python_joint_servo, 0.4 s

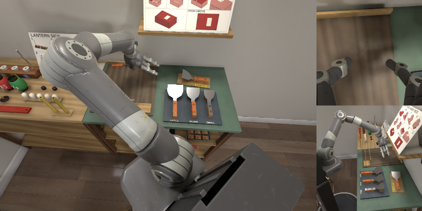R joints -25 50 -61 99 31 47 80, 644 -265 119, 17 -34 -92, -79 -60 8, 76, tips 0 -50 175, 30 125 157, 0 49 178, -30 125 157. Torso joints 733. Base. Head -40 56. Camera -5 111 771, 43 -36 -83, -64 -77 0
arm.servo_j([-0.437, 0.873, -1.073, 1.724, 0.539, 0.825, 1.404])
arm.gripper.move(0.076)
arm.move_thumb(0.000, -0.050, 0.175)
arm.move_index(0.030, 0.125, 0.157)
arm.move_middle(0.000, 0.049, 0.178)
arm.move_ring(-0.030, 0.125, 0.157)
torso.move(0.733)
base.move(0.000, 0.000, 0.000)
head.move(-0.690, 0.974)

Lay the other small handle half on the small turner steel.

arm.servo_j([-0.424, 1.039, -1.079, 1.438, 0.501, 0.965, 1.567])
arm.gripper.move(0.075)
arm.move_index(0.030, 0.124, 0.158)
arm.move_middle(0.000, 0.048, 0.178)
arm.move_ring(-0.030, 0.124, 0.158)
